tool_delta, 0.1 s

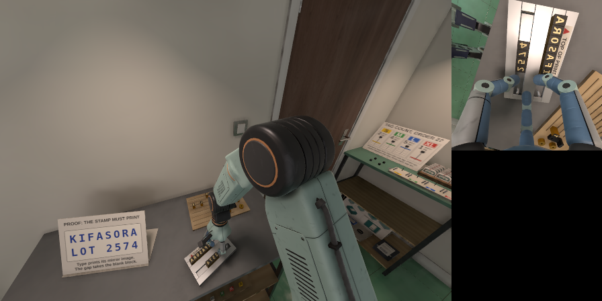R -32 663 330, -6 100 -7, -35 5 94, 28, tips 0 -22 147, 19 10 146, -19 11 146. Base. Camera 726, 0 52 85, 100 0 0

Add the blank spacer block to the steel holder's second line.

R485543491499498464501i500500500m500500500
